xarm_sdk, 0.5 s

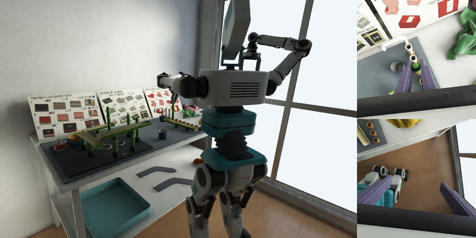R 300 -322 1224, 0 0 -100, 0 -100 0, 128. L 705 100 982, 49 9 -87, 17 -98 0, 19. Base. Camera -771 600 1285, 90 -34 -28, -34 -94 3
right.set_servo_cartesian([300.4, -322.4, 1224.4, 180.0, 0.0, -0.1])
right.set_gripper_position(850)
left.set_servo_cartesian([705.1, 99.8, 982.4, -179.8, -30.0, 9.9])
left.set_gripper_position(124)
base.move(0.0, 0.0, 0.0)

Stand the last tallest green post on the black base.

right.set_servo_cartesian([300.0, -322.5, 1224.6, 180.0, 0.0, -0.1])
left.set_servo_cartesian([680.4, 148.1, 1044.2, -180.0, -29.9, 9.9])
left.set_gripper_position(0)
